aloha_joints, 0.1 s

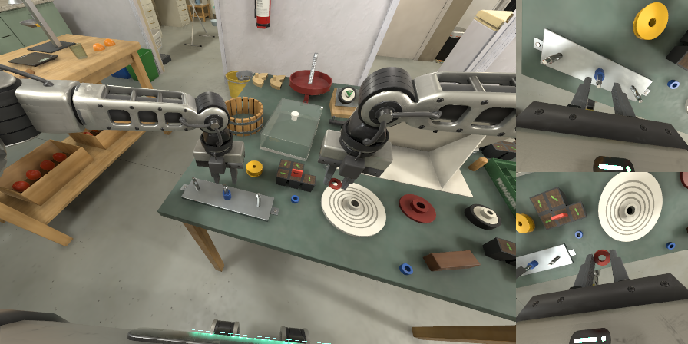R joints 95 45 -99 120 -95 83 -90, 387 -150 172, 8 -2 -100, -25 -97 0, 28. L joints 86 34 -103 101 -96 76 -112, 430 120 97, 1 0 -100, 0 -100 0, 38. Torso joints 466. Base. Camera 116 6 514, 64 5 -77, 8 -100 0
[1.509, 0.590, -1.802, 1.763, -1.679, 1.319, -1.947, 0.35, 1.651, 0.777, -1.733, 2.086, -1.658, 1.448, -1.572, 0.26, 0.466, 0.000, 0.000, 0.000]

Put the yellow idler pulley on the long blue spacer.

[1.540, 0.483, -1.771, 1.599, -1.609, 1.354, -2.017, 0.71, 1.650, 0.777, -1.734, 2.086, -1.659, 1.447, -1.572, 0.00, 0.466, 0.000, 0.000, 0.000]
